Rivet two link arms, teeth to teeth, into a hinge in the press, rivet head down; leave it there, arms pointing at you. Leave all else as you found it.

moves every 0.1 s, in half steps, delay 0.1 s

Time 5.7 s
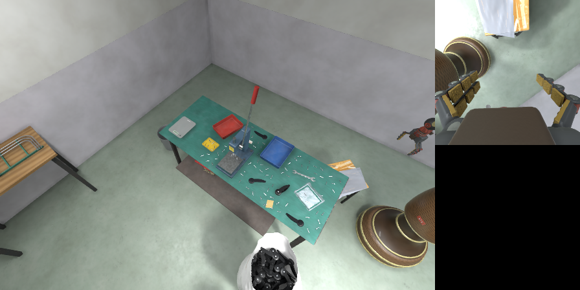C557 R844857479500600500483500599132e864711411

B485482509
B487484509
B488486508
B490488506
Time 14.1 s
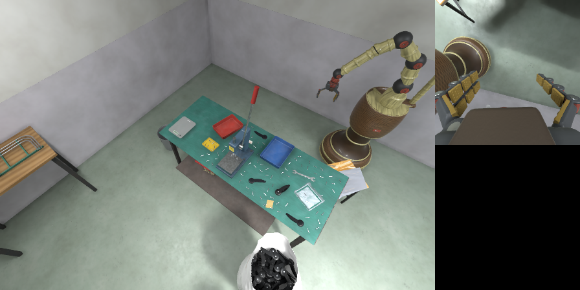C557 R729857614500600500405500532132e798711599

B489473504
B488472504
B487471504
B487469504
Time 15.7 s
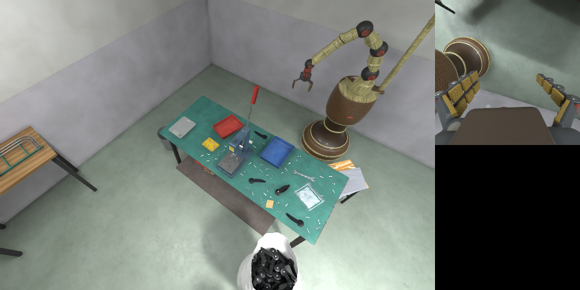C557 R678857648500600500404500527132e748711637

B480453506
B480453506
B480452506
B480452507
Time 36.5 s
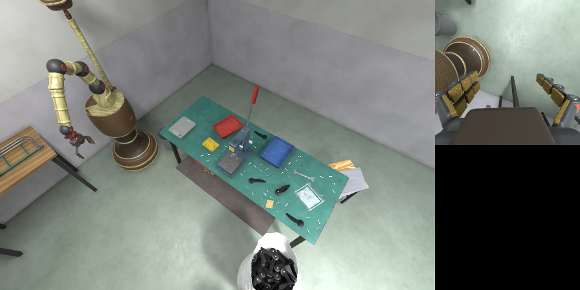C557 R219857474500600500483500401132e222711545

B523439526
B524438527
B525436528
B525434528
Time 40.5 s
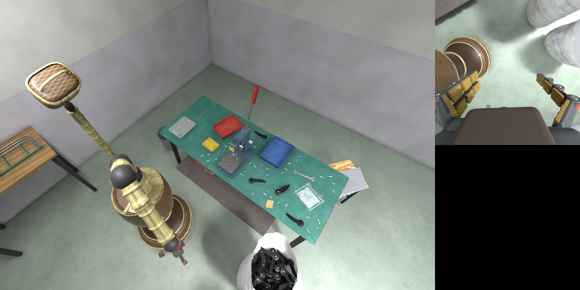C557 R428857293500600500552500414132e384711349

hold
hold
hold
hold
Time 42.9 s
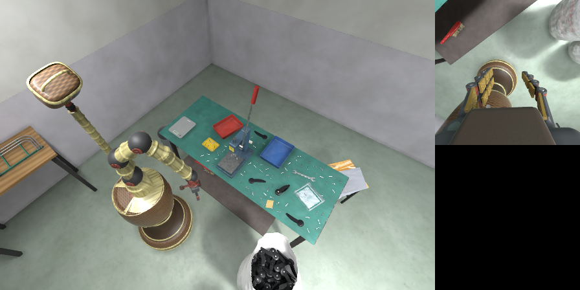C557 R445868392500600498535499406069e395708393

R520506625504508500500
R520506625503508498488
R520508625502506499500
R520506625503506501488
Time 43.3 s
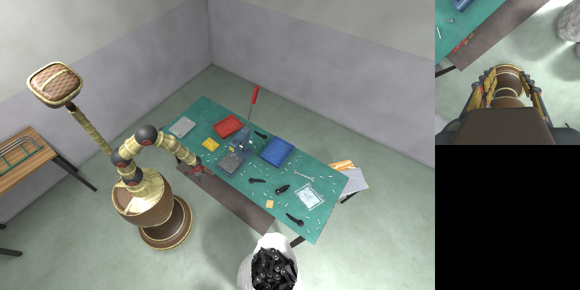C557 R450870418500600498530499405055e399710406

R522506624504506500500
R521506622504506500488
R519506619504506500500
R518506614504506500492
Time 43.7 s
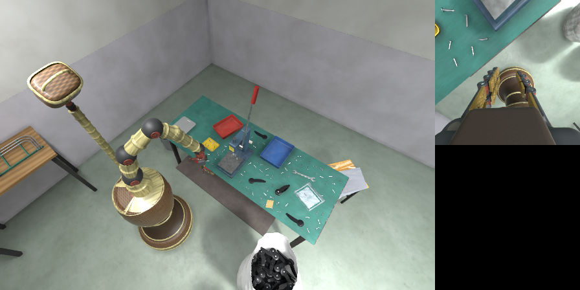C557 R454872445500600498526498403040e403715420

R516506599504506500500
R514504580503504501500
R511500554502502499500
R508498533502502499500
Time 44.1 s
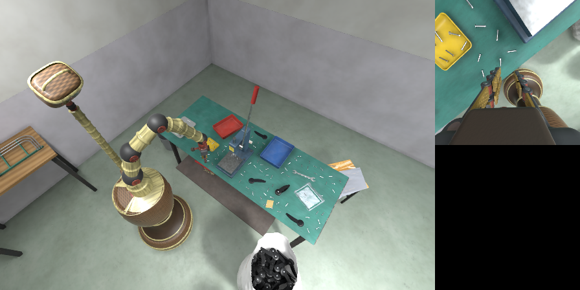C557 R457874466500600499522499402032e406721431

R504498514
R501496502503500501497
hold
R501498497502500499500
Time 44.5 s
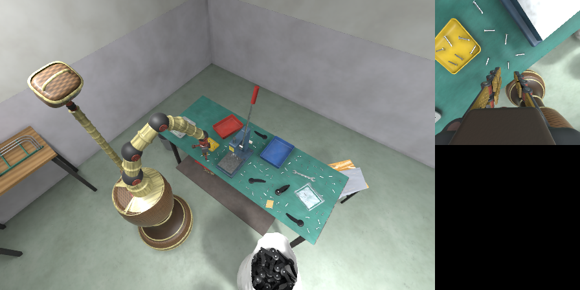C557 R458874471500600499521499402032e406722434

R499498498500500500497
R499496498500500500497
hold
hold
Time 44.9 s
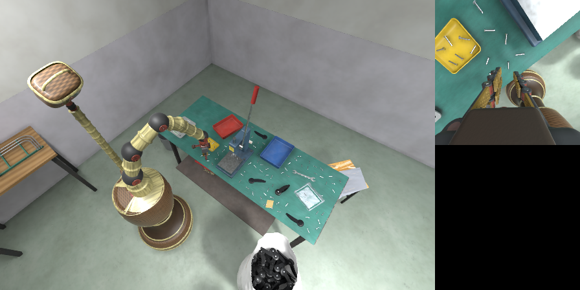C557 R458874471500600500521500402029e406722434

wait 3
R500496496
R500494496
hold
hold
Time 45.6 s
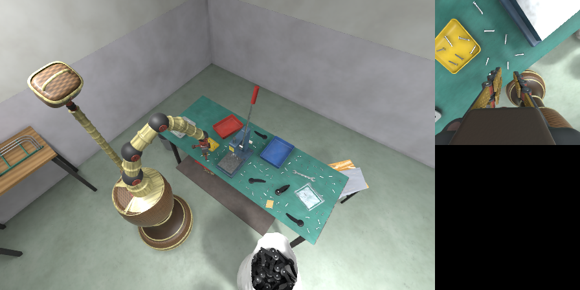C557 R458874471500600500521500402029e406722433

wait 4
R498500497
R497502495500500500492
R495508496
R495512496500500500485
R493516495
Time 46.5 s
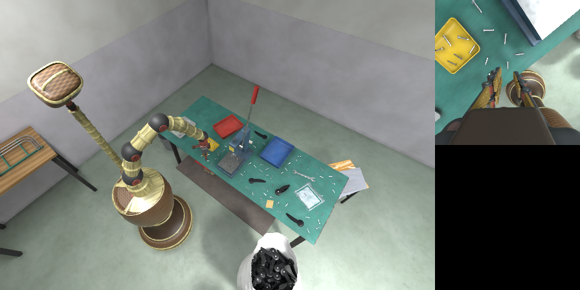C557 R458875471500600500521500402029e406722434

R494520494502500499487
R494526494
R497528495500500500500
R498530497
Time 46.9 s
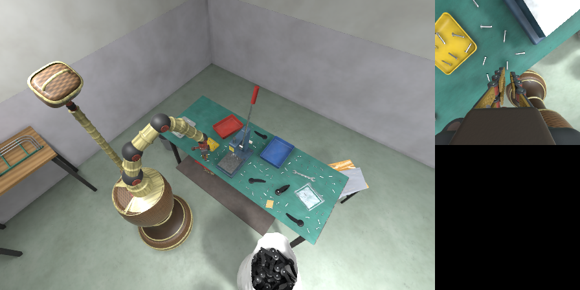C557 R457880470500600500521500402012e408725435

R499528498
R499520498
R499508498
R499502498
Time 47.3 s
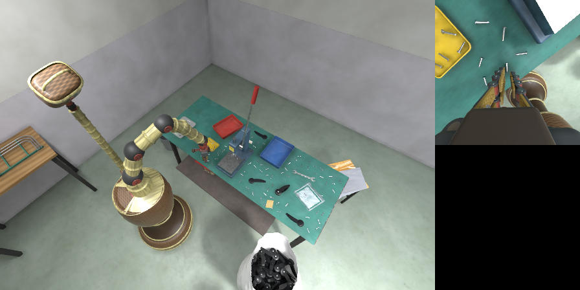C557 R457886470500600500521500402012e411729437

hold
hold
hold
R501498497
R503502498
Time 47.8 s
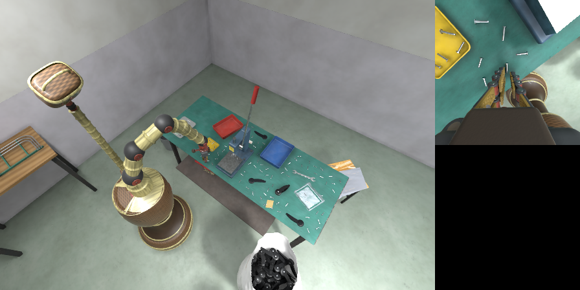C557 R457887470500600500521500402012e411729437

R503506498
R503506498
R502506499
R502504499
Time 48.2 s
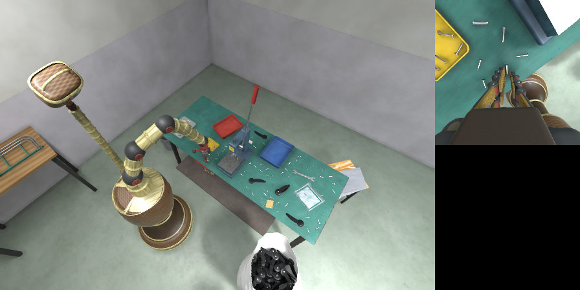C557 R457889470500600500521500402012e412730438

R502504499
R499496498
hold
hold
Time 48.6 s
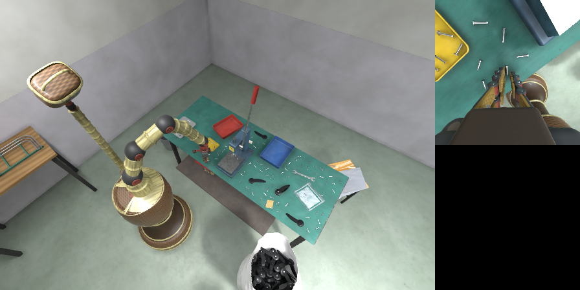C557 R457889470500600500521500402012e413731438

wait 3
R501500497
R501500497500500500488
hold
hold
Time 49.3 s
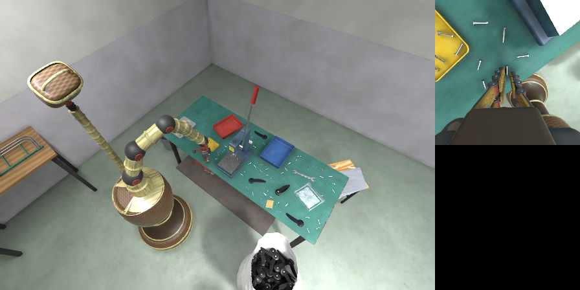C557 R457889470500600500521500402012e413731438

hold
hold
hold
hold
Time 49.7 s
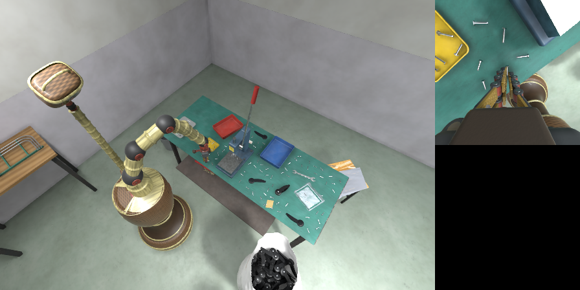C557 R458889470500600500521500402003e413731438

hold
hold
hold
R499494498
R499486498
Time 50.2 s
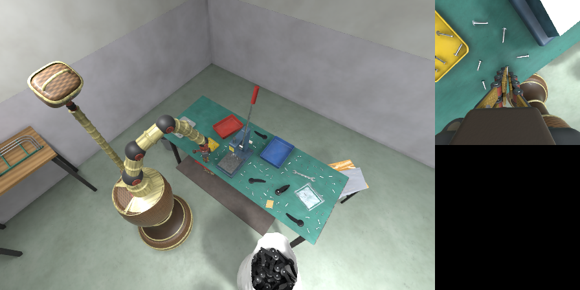C557 R458889470500600500521500402003e413731438

R501474497502502499500
R502464496503504498500
R506458494506512494500
R513454495508522490500
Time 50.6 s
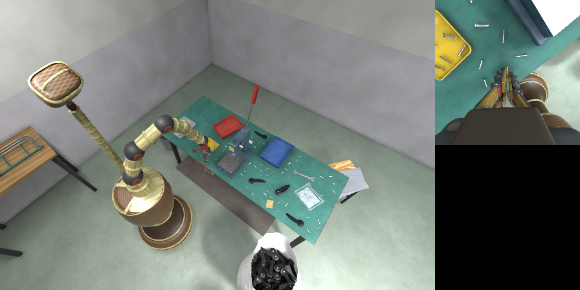C557 R458885470501600501520501402003e411728436

R521456492514534485500
R529460490521542481500
R532466488528550481500
R534470487534554482500
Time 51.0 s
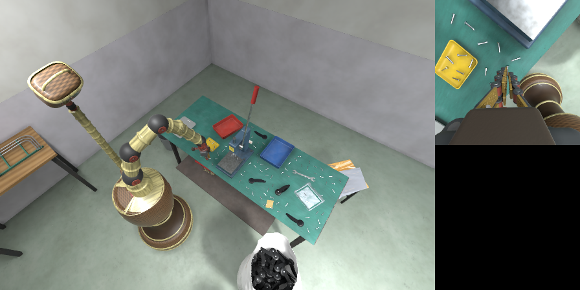C557 R462877469512599510497510401003e405721430

R532476488533548485500
R527480487530540487500
R522482490529536490500
R522480490530534492500
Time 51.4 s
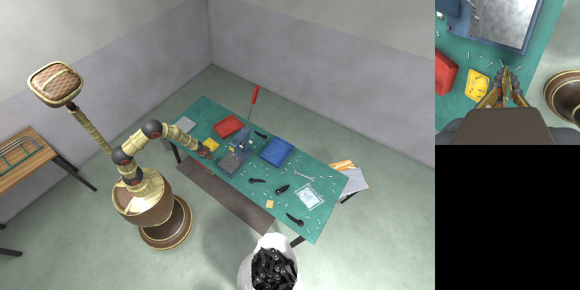C557 R469872467529592525466534412003e398721420

R522480490531532493500
R523480491532532495500
R521482492535530496500e460542468
R523482491536530498500
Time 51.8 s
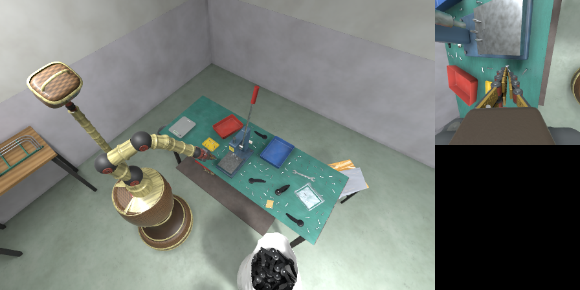C557 R474868465540584536448553433003e383733409

R527482491539532500500
R526480489542530501500e491530480
R528484488550532503500
R539488487561538506500
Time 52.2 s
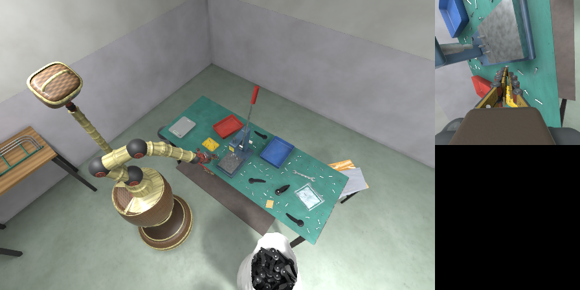C557 R479865463549573548437567462003e377740404

R544494484566536510500
R544494484567532512500
R541498483569528515500
R541502483571524519500
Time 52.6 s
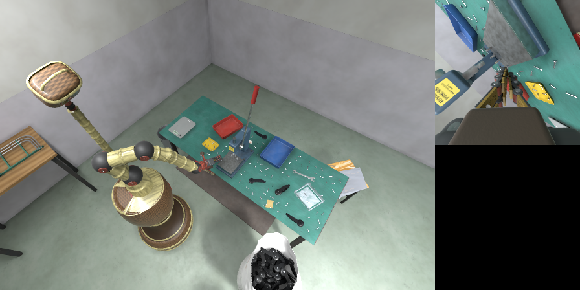C557 R488864460558552563428568511003e387744402

R539502484572520520500
R540502486572514520500
R538504489569510522500
R535506493562506522500
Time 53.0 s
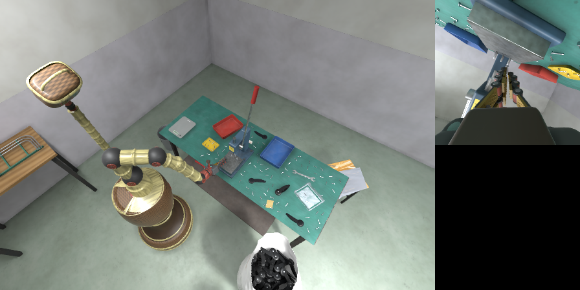C557 R497865457563525574424541551003e402757399

R532506502550502517500
R529508511538500513500
R524508516524500509500
R517506518512500505500
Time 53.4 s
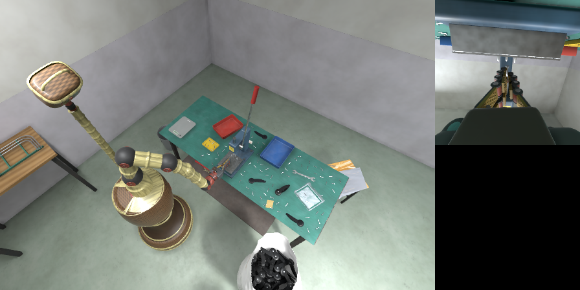C557 R505867457562505578422509562003e414771399

R511504515504500502500
R506502510
hold
R499496503
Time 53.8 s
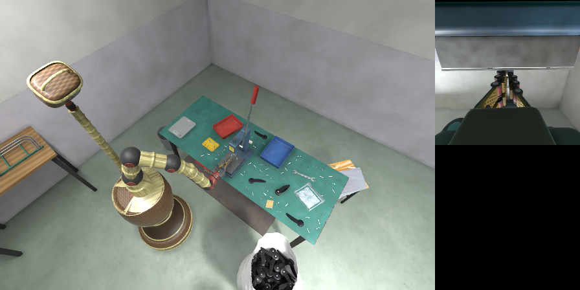C557 R508869460562502578422503562003e417775400

hold
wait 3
R496496500
R495496503
hold
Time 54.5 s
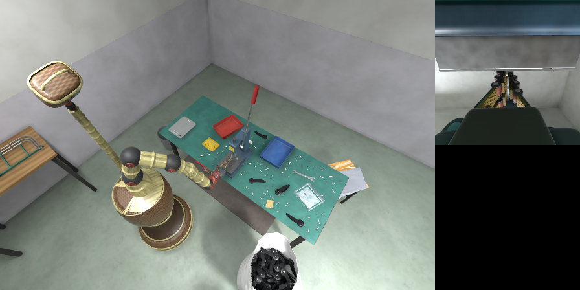C557 R509869460562502578422503562003e417775400

hold
hold
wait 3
R501498502
R503500505
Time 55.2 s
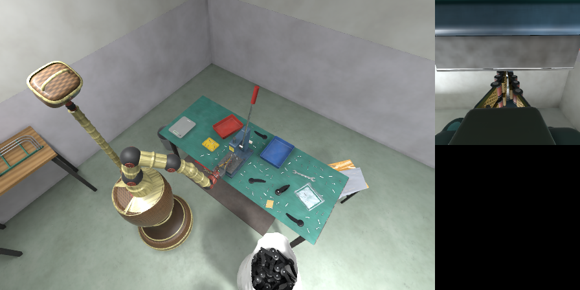C557 R508869461562502578422503562003e416775401

R508504509
R510506513
R512508516
R515506517
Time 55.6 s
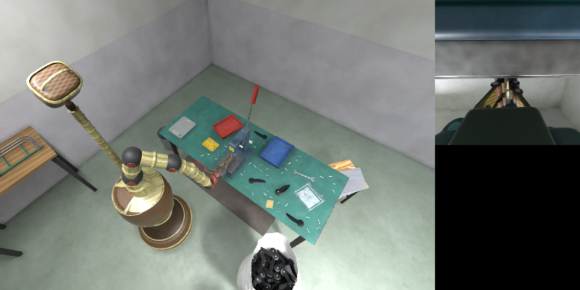C557 R510870463562502579421503562003e418777402

R511506515
R508504509
R503502505
R502500503
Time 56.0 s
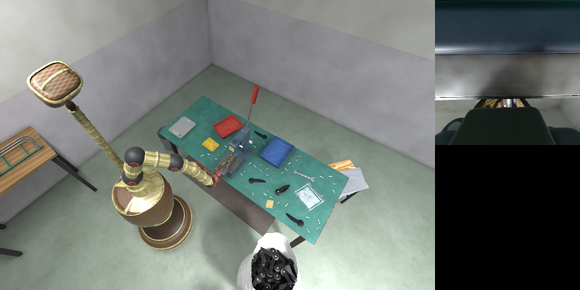C557 R513872466562502579421503562003e420779404

Re523500507
Re524498505
hold
hold
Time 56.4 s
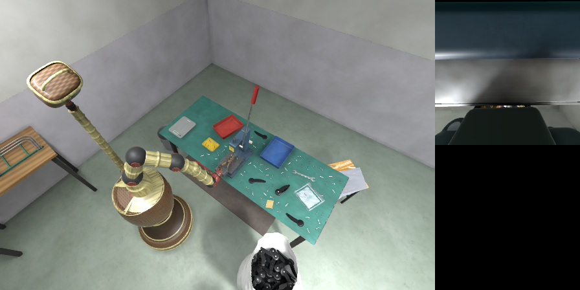C557 R514873466562502578422503562003e421779404

hold
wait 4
R496498500
R496500500
R498500501
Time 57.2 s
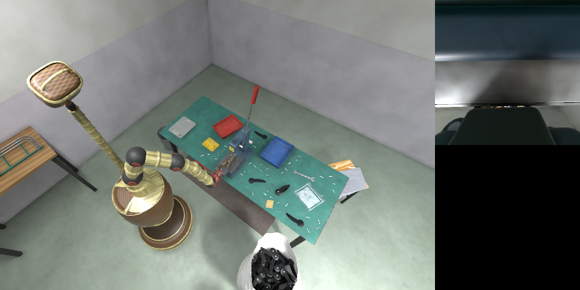C557 R513873466562502578422503562003e422779404

R500500500
R497502499
R497496499
hold
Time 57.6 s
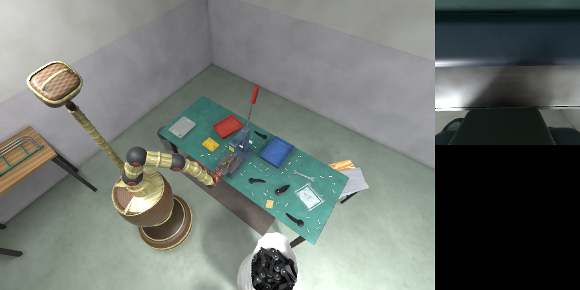C557 R514873466562502579421504562003e422780404

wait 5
R497496499
R495496499
R496494498
R498494497
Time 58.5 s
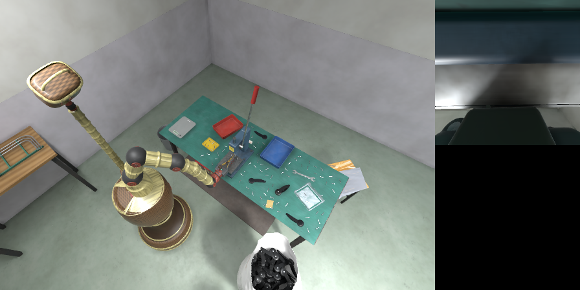C557 R513873466562502578422503562003e422779404

R498494497
R495496499
R495496499
R496496498
